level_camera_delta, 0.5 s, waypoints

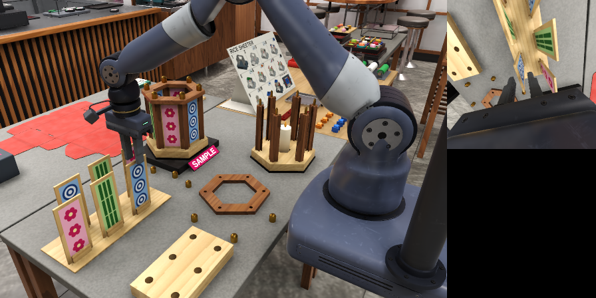R -227 454 765, 0 100 1, -84 0 55, 28. Base. Camera 628, 0 49 87, 100 1 0

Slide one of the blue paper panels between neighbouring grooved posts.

R501525500500500500500 B500500500
